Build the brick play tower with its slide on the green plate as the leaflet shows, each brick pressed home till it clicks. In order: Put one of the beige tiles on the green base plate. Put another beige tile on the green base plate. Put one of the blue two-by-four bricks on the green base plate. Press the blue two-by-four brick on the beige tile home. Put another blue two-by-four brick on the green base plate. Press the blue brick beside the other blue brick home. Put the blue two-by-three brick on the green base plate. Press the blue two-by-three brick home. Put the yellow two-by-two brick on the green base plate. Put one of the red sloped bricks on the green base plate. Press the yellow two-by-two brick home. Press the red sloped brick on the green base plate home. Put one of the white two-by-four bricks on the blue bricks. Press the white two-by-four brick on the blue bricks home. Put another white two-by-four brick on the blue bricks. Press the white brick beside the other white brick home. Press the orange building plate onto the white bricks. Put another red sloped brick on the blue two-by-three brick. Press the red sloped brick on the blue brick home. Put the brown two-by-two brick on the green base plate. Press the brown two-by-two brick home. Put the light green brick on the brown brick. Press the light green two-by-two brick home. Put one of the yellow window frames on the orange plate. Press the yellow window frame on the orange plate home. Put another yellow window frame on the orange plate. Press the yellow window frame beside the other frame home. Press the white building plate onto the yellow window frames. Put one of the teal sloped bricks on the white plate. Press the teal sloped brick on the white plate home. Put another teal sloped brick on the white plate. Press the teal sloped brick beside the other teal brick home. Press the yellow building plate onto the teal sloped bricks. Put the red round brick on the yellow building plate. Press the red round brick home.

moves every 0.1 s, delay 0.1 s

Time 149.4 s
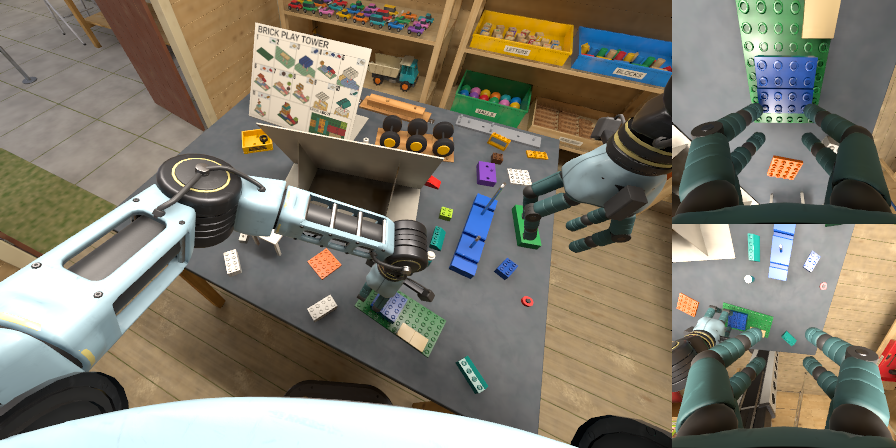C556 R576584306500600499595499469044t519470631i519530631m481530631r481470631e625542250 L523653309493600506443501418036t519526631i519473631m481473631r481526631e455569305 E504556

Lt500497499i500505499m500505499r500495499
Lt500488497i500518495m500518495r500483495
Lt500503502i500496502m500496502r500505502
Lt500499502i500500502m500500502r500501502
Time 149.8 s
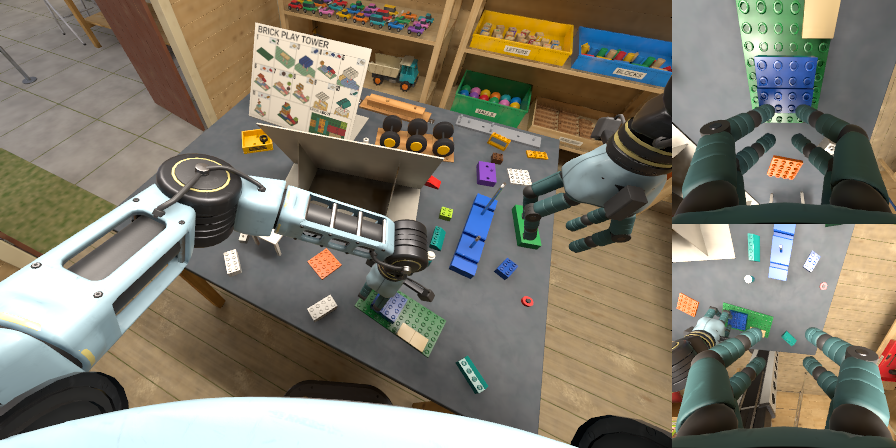C556 R576584306500600499595499469044t519470631i519530631m481530631r481470631e625542250 L523652309493600506443501418014t519517629i519486628m481486628r481514628e455569305 E504556

Lt500500502i500499503m500499503r500502503
Lt500497501i500502502m500501502
Lt500496501i500503501m500503501r500497501
Lt500496500i500505500m500505500r500496500
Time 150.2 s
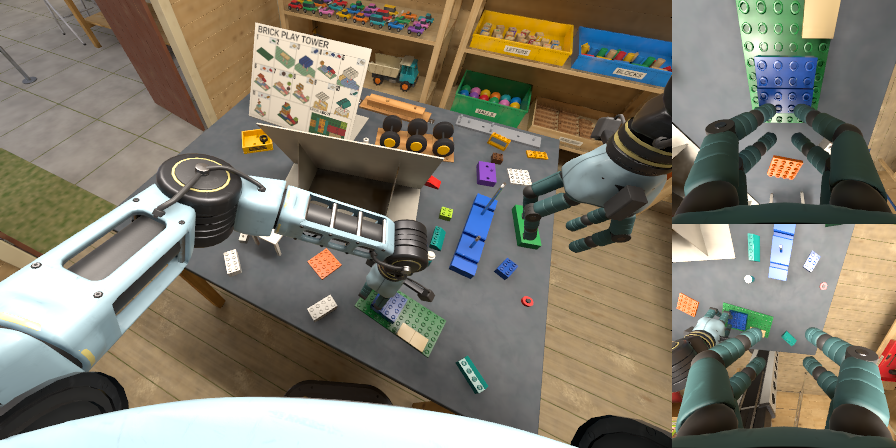C556 R576584306500600499595499469044t519470631i519530631m481530631r481470631e625542250 L523652309493600506443501418016t519517631i519485631m481484631r481516631e455569305 E504556

Lt500495500i500505500m500505500r500496500
Lt500494500i500506500m500505500r500495500
Lt500495500i500505500m500505500r500496500
Lt500495500i500505500m500505500r500496500
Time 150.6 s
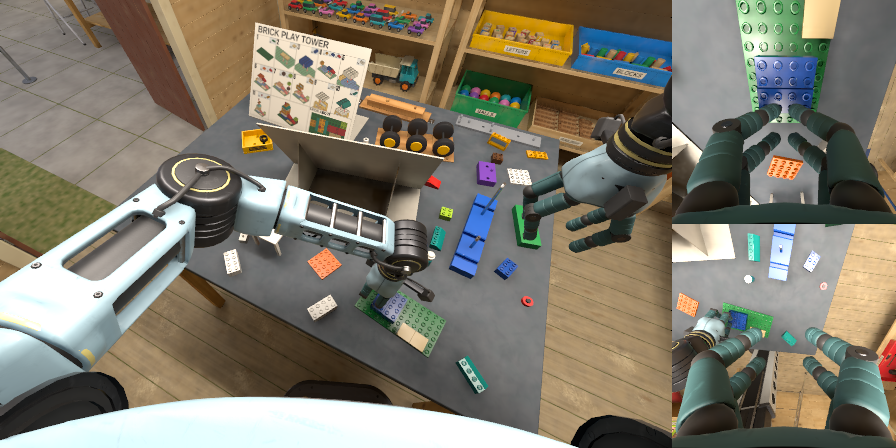C556 R576584306500600499595499469044t519470631i519530631m481530631r481470631e625542250 L523652309493600506443501418004t519510631i519491631m481490631r481511631e455569305 E504556

Lt500494500i500505500m500505500r500495500
L499500499i500504500m500505500
L499503499m500503500r500496500
L499507499t500496498i500506497m500505498r500496498
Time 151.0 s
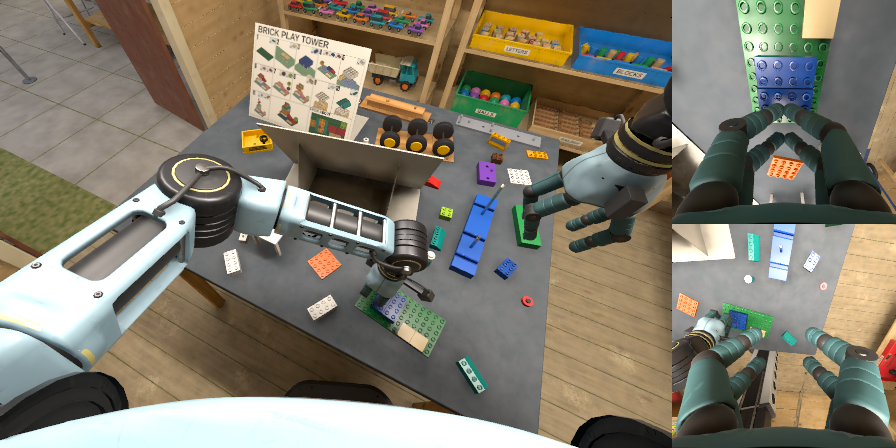C556 R576584306500600499595499469044t519470631i519530631m481530631r481470631e625542250 L523653309493600506443501418000t519506632i519493632m481494632r481508631e455570305 E504556

L499509499t500495498i500508497m500506497r500494498
L499509500
L498510499t500491496i500514494m500513494r500488495
R499500500 L498513499t500481489i500528483m500527483r500474484
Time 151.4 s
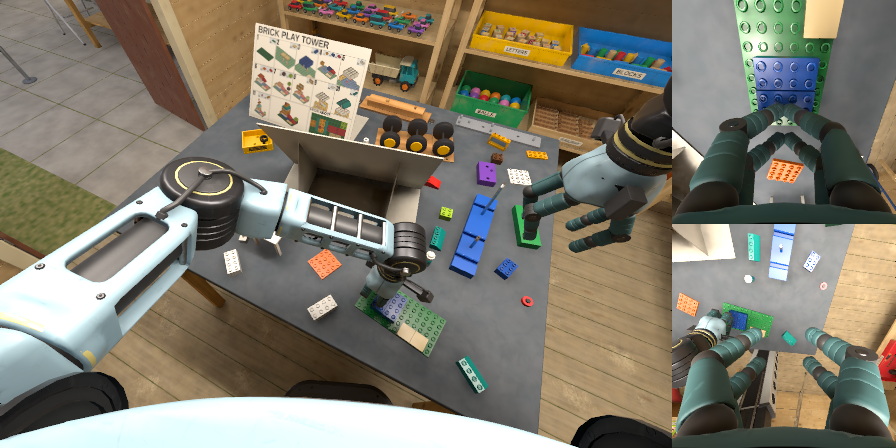C556 R576584306500600499595499469044t519470631i519530631m481530631r481470631e625542250 L523655310493600506443501418000t518505631i519494631m481495631r481507631e456571305 E504556

L498514499t500473482i500539470m500537470r500463471
L498514499i500538469m500537469r500463470
L497515498t500473482i500537471
L497515498m500536470
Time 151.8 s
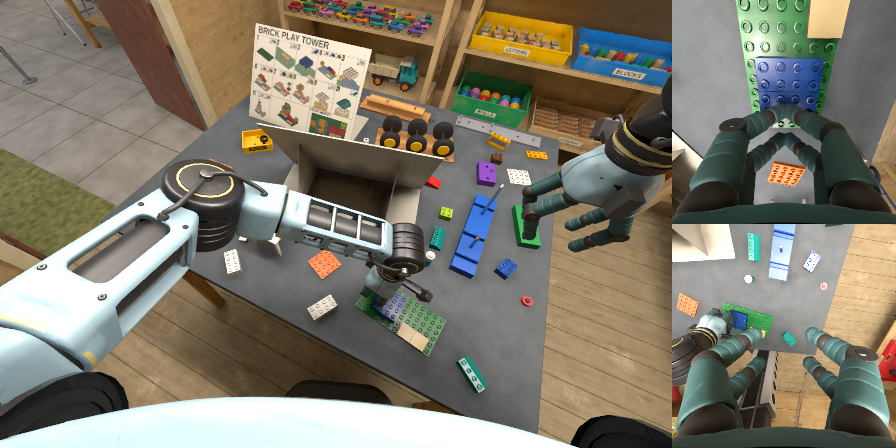C556 R576584307500600499595499469044t519470631i519530631m481530631r481470631e625542250 L523656310494600506443502418000t518506631i519497629m481496631r481506631e456571305 E504556

L497515497
L497514497i500535473
L497509497
L497504496500501502500
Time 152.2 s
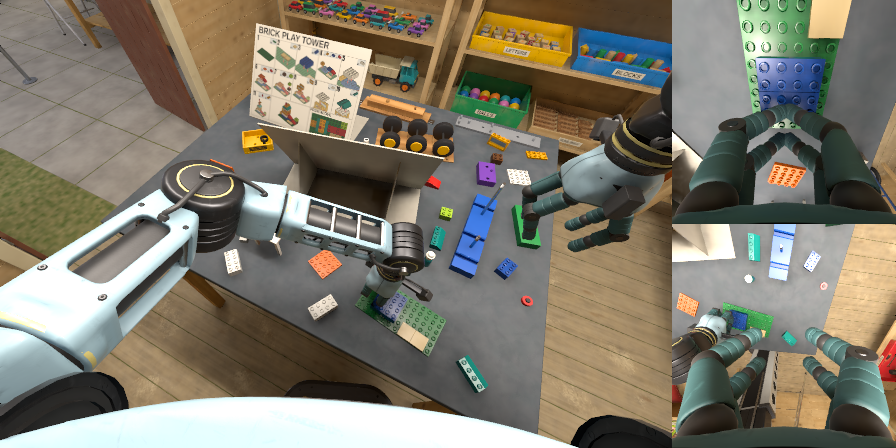C556 R576584307500600499595499469044t519470631i519530631m481530631r481470631e625542251 L523656311495600506443502418000t518505631i519497628m481496631r481506631e456571305 E504556

L497497496
L498491496t500473482i500535474m500536471r500464472
L498484497t500485490i500524485m500524483r500476483
L499478498t500508499i500497498m500496497r500502497
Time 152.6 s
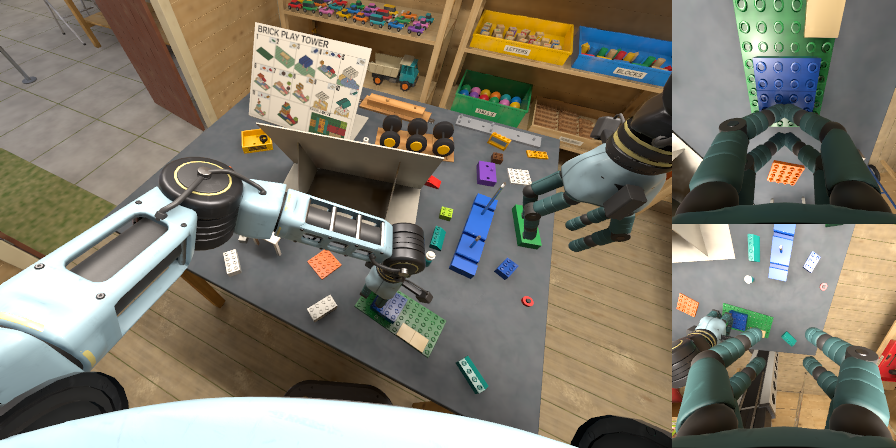C556 R576584306500600499595499469044t519470631i519530631m481530631r481470631e625542250 L523653309493600506442501418000t518505631i519495630m481496631r481506631e455570305 E504556

L499478499t500524501i500476501m500475501r500523501
L498483499t500523501i500473501m500474501r500525501
L499489500t500518501
Lm500489500
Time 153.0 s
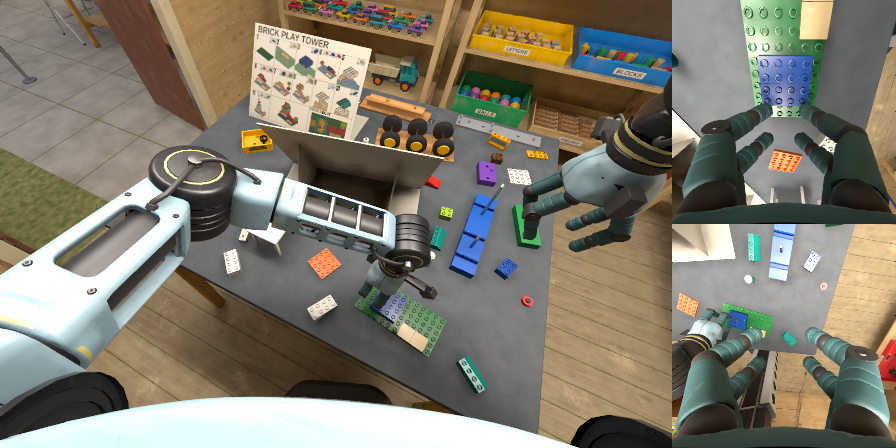C556 R576584306500600499595499469044t519470631i519530631m481530631r481470631e625542250 L523647309493600506442501418038t518528631i519473631m481474631r481527631e454567306 E504556

hold
hold
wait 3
R504512502500501500500 L493487499500496500500t500499500i500501500m500501500r500499500
R510526506499503500500 L485474500500491500500
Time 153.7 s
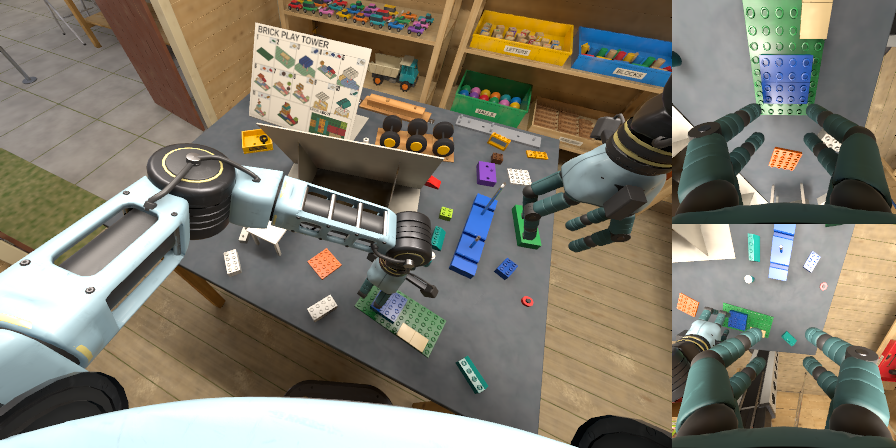C556 R576584306500600499595499469044t519470631i519530631m481530631r481470631e625542250 L523647309493600506442501418046t518531631i519469631m481469631r481531631e454566306 E504556

R516541510499507500500 L473463501500477500500
R520551513499511500500 L461459503500463500500
R524559515499515501500 L450456504499451500500
R527565517498517501500e499508503 L442455504499444500500
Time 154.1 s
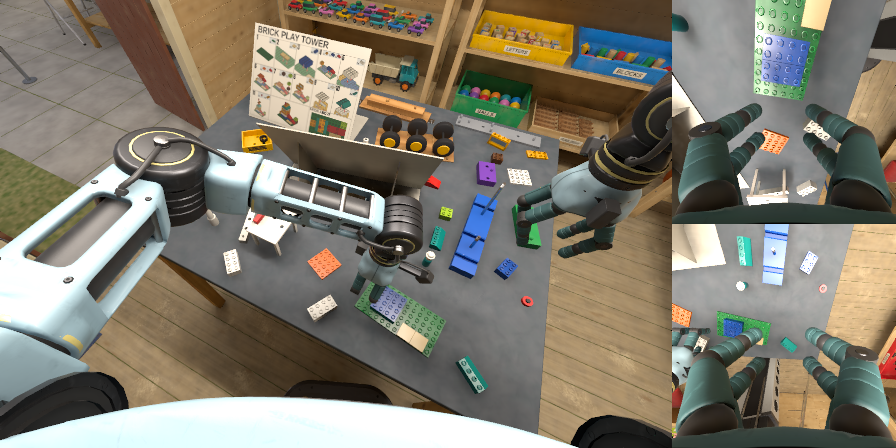C556 R582598310500600497592499461044t519470631i519530631m481530631r481470631e625546249 L513635310492600504468501405044t518530631i519469631m481470631r481531631e441560309 E504556

R528569517498518501500 L437455504499440501500
R529570517499519501500 L435456504499439501500
R529570517499519501500 L434458504499439501500
R529568517499519501500 L433460504499439501500
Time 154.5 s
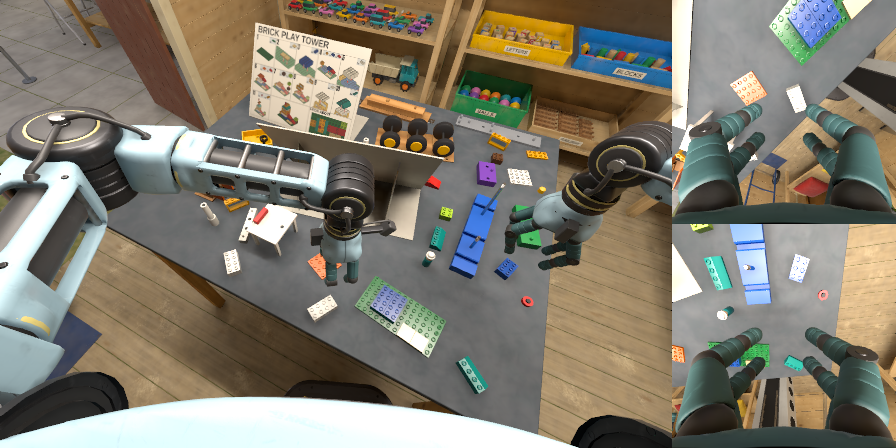C556 R591621317496600494582500443044t519470631i519530631m481530631r481470631e625549253 L493620311493600498535500406044t518530631i519469631m481470631r481530631e419553306 E504556

R527564516500517501500 L432460504499438502500
R524557515500515500500 L431461504499438502500
R520547512501511500500 L431461504499438501500
R515537509501507500500e491509521 L431461504499439501500
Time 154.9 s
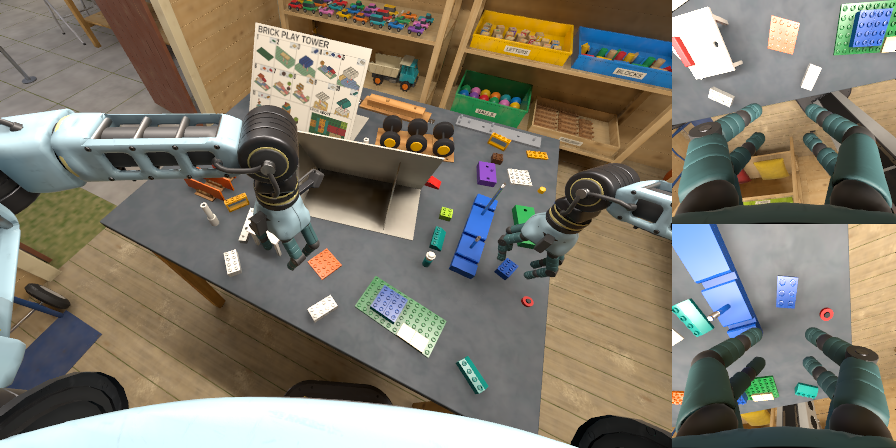C556 R601642322494600493569499428044t519470631i519530631m481530631r481470631e622554261 L471607312496600493588500452044t518530631i519469631m481470631r481530631e397548293 E504556

R509523506e494506513 L431461504499439501500
Re496503509 L433461503499440501500
L437464502498444501500
R500500499 L444468502499450501500
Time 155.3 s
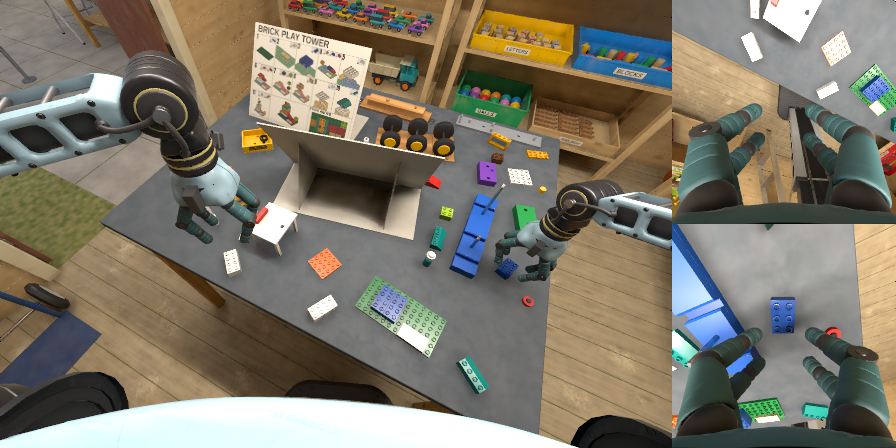C556 R604650325493600494566500425044t519470631i519530631m481530631r481470631e621555264 L449593314502600491598499520044t518530631i519469631m481470631r481530631e382545275 E504556

L453474502499463501500
L463479502499476501500
L476486501
hold
